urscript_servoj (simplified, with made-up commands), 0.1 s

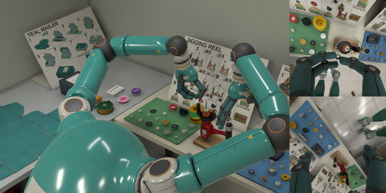R joints 133 67 -69 99 113 -106 -89, 482 -156 254, 1 0 -100, -90 43 0, 126, tips 0 -75 146, 12 74 147, -12 74 147. L joints 127 67 -72 104 -80 88 -7, 537 119 192, 21 -12 -97, 25 -95 17, 4, tips 0 13 129, 12 -11 131, -12 -6 129. Torso joints 355. Base. Camera -536 -1011 1153, 51 69 -52, 77 -63 -8
right: servoj([2.3190, 1.1732, -1.2003, 1.7229, 1.9763, -1.8534, -1.5452])
right: rq_move(0)
right: set_thumb([0.000, -0.075, 0.146])
right: set_index([0.012, 0.074, 0.147])
right: set_middle([-0.012, 0.074, 0.147])
left: servoj([2.2112, 1.1641, -1.2538, 1.8161, -1.4040, 1.5275, -0.1254])
left: rq_move(247)
left: set_thumb([0.000, 0.013, 0.129])
left: set_index([0.012, -0.011, 0.131])
left: set_middle([-0.012, -0.006, 0.129])
set_torso([0.355])
set_base([0.000, 0.000, 0.0000])

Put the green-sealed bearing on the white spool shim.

right: servoj([2.3211, 1.1723, -1.1996, 1.7217, 1.9770, -1.8545, -1.5443])
left: servoj([2.2482, 1.0892, -1.2635, 1.8065, -1.4705, 1.5172, -0.1423])
left: rq_move(255)
left: set_thumb([0.000, 0.010, 0.128])
left: set_index([0.012, -0.007, 0.129])
set_base([0.000, 0.000, -0.0001])
